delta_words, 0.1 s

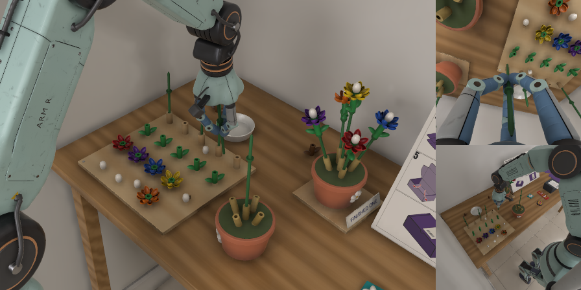R 18 707 904, 7 99 8, -55 -3 83, 1, tips 0 -8 147, 7 4 147, -7 4 146. Base. Camera 1658, 1 64 77, 100 -2 0

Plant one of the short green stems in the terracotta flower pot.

R left 8 up 12 near 51 tipaway 3 ccw 3 tipright 3 close 1t500513493i485488489m513492491 B500500500
